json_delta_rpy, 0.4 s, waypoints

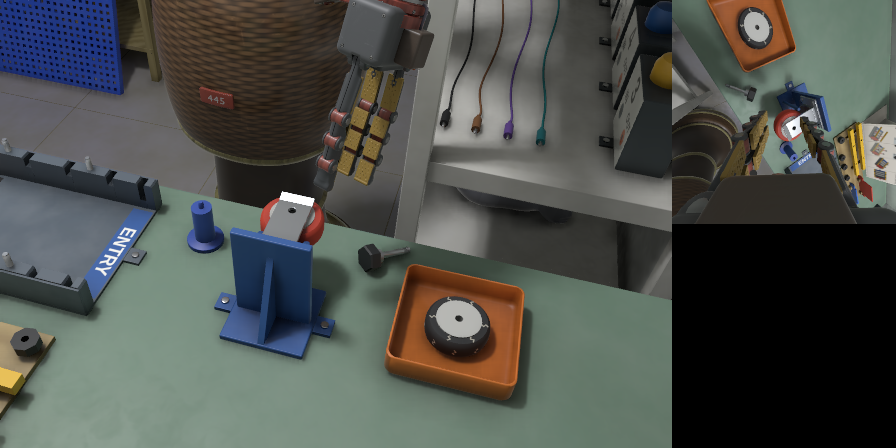R 473 313 164, 38 -11 -92, 88 -25 40, 52. Camera 1018 484 646, -67 -22 -71, -34 94 4

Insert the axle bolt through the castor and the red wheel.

{"arm": {"position": {"x": -2.0, "y": 15.3, "z": -30.1}, "rotation": {"roll": -3.7, "pitch": 16.6, "yaw": 26.9}}}
